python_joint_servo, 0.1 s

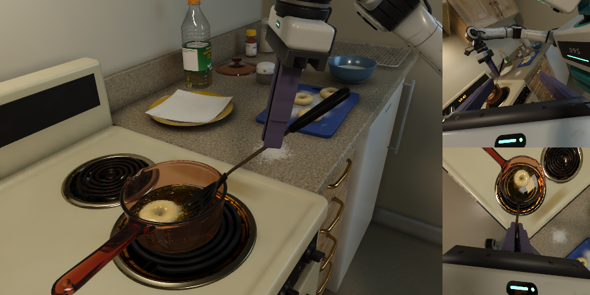R joints 132 25 -103 67 -64 104 48, 522 -182 168, 16 -2 -99, -12 -99 0, 8. L joints 50 33 1 115 -62 85 -42, 371 101 207, 1 -99 -14, -91 5 -41, 128. Torso joints 212. Camera 671 249 412, -15 -85 -50, -98 19 -3
right.servo_j([2.309, 0.444, -1.805, 1.175, -1.112, 1.809, 0.843])
right.gripper.move(0.008)
left.servo_j([0.870, 0.581, 0.020, 2.012, -1.083, 1.483, -0.737])
left.gripper.move(0.128)
torso.move(0.212)

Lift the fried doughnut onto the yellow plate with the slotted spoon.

right.servo_j([2.320, 0.502, -1.808, 1.314, -1.155, 1.728, 0.907])
right.gripper.move(0.000)
